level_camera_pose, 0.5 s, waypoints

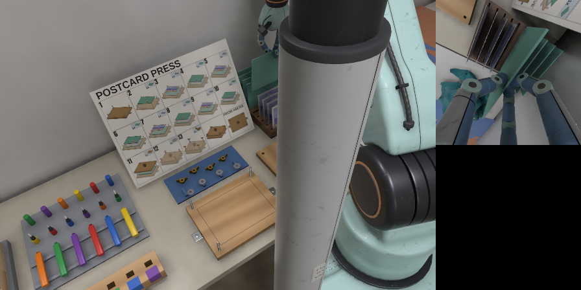R 123 555 853, 0 100 0, -51 0 86, 0, tips 0 -10 147, 6 4 146, -6 4 146. Base. Camera 1559, -6 75 66, 100 8 0
R531639463500600500449500586000t500500500i500500500m500500500 B500500500

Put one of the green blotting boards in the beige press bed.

R544637436509599486449517584000t500512494i487491491m512491491
